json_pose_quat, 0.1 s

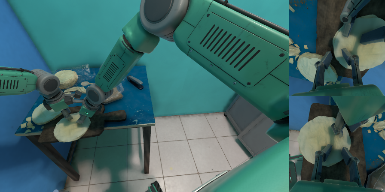R 556 75 735, 28 54 -80, 89 -45 0, 30. L 602 127 734, 9 1 -100, -99 -14 -9, 30. Base. Head -26 46. Camera 116 -35 1240, 62 -31 -72, -44 -90 0
{"right": {"position": [0.556, 0.075, 0.735], "rotation": [0.166, -0.807, -0.496, -0.273], "gripper": 0.030}, "left": {"position": [0.602, 0.127, 0.734], "rotation": [0.031, -0.754, 0.656, -0.029], "gripper": 0.030}, "base": [0.000, 0.000, 0.000], "head": [-0.458, 0.800]}

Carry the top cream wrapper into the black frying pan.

{"right": {"position": [0.555, 0.075, 0.731], "rotation": [0.165, -0.808, -0.497, -0.271]}, "left": {"position": [0.603, 0.127, 0.734], "rotation": [0.032, -0.754, 0.656, -0.030]}}
